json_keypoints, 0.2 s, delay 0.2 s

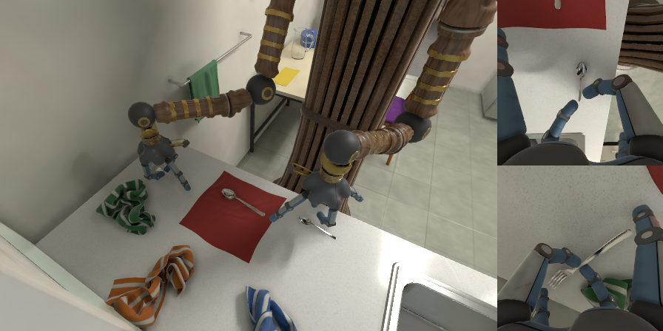R 634 -400 938, 0 0 -100, 100 5 0, 3, tips 0 -11 162, 124 0 173, 0 11 162, -126 0 173. L 468 165 1009, 0 0 -100, -62 -79 0, 20, tips 0 20 163, 146 0 157, 0 -19 163, -146 0 157. Camera 936 250 1701, -53 -40 -75, -61 79 0
{"right": {"points": [633.7, -400.3, 1058.3, 622.4, -400.5, 938.2, 645.4, -399.4, 938.3], "thumb": [0.0, -11.4, 161.9], "index": [124.5, 0.0, 173.1], "middle": [0.4, 11.3, 161.7], "ring": [-125.9, 0.0, 172.7]}, "left": {"points": [468.1, 164.4, 1128.8, 455.4, 148.9, 1008.8, 480.0, 180.2, 1008.7], "thumb": [0.0, 20.0, 163.3], "index": [146.0, 0.0, 157.2], "middle": [0.0, -19.4, 162.8], "ring": [-145.7, 0.0, 157.4]}}

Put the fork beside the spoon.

{"right": {"points": [633.9, -400.3, 1060.3, 624.0, -400.4, 940.3, 644.0, -399.4, 940.3], "thumb": [0.0, -8.6, 160.1], "index": [117.7, 0.0, 176.5], "middle": [0.4, 7.1, 158.8], "ring": [-121.4, 0.0, 175.1]}, "left": {"points": [468.1, 164.2, 1128.6, 455.5, 148.7, 1008.6, 480.2, 180.1, 1008.6], "thumb": [0.0, 20.0, 163.4], "index": [146.1, 0.0, 157.2], "middle": [0.0, -19.6, 163.0], "ring": [-145.5, 0.0, 157.7]}}
